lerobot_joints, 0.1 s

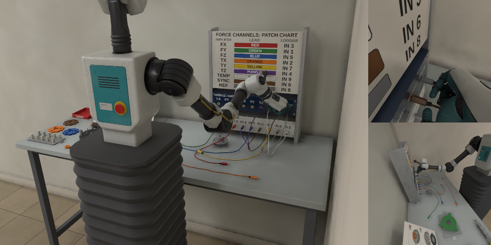R joints 40 11 66 -23 -78 95, 637 -418 168, 48 7 -87, 0 -100 -8, 10, tips 17 29 107, 18 64 107, 6 44 71, -10 40 64, -22 39 57. Torso joints 439. Base. Camera -927 -660 736, 84 40 -36, 42 -91 -5
{"j1.pos": 40.4, "j2.pos": 10.8, "j3.pos": 65.8, "j4.pos": -23.1, "j5.pos": -78.2, "j6.pos": 94.7, "grip.pos": 10, "thumb_x.pos": 17.3, "thumb_y.pos": 29.1, "thumb_z.pos": 107.5, "index_x.pos": 18.0, "index_y.pos": 63.7, "index_z.pos": 107.0, "middle_x.pos": 6.5, "middle_y.pos": 44.0, "middle_z.pos": 71.4, "ring_x.pos": -9.7, "ring_y.pos": 40.4, "ring_z.pos": 64.5, "little_x.pos": -21.5, "little_y.pos": 39.4, "little_z.pos": 57.2, "t1.pos": 439.2, "forward.pos": 0.0, "left.pos": 0.0, "turn_left.pos": 0.0}

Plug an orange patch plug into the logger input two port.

{"j1.pos": 40.2, "j2.pos": 11.0, "j3.pos": 66.1, "j4.pos": -22.8, "j5.pos": -78.3, "j6.pos": 94.6, "grip.pos": 11, "thumb_x.pos": 17.3, "thumb_y.pos": 29.1, "thumb_z.pos": 106.4, "index_x.pos": 17.7, "index_y.pos": 65.4, "index_z.pos": 107.3, "middle_x.pos": 6.5, "middle_y.pos": 43.6, "middle_z.pos": 74.2, "ring_x.pos": -9.7, "ring_y.pos": 40.6, "ring_z.pos": 65.7, "little_x.pos": -21.3, "little_y.pos": 39.5, "little_z.pos": 58.8, "t1.pos": 439.2, "forward.pos": 0.0, "left.pos": 0.0, "turn_left.pos": 0.0}
